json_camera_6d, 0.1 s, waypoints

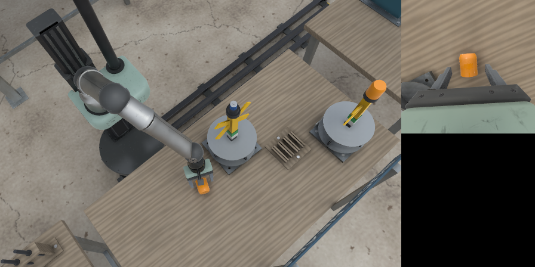R 4 206 1439, 14 60 78, -95 31 -6, 78. Base. Camera 2178, -7 -39 -92
{"arm": {"position": [0.004, 0.206, 1.439], "rotation": [0.279, 0.735, -0.618, -0.949, 0.308, -0.063], "gripper": 0.078}, "base": [0.000, 0.000, 0.000]}

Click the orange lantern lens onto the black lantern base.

{"arm": {"position": [0.007, 0.217, 1.451], "rotation": [0.279, 0.734, -0.619, -0.949, 0.308, -0.063], "gripper": 0.078}, "base": [0.000, 0.000, 0.000]}
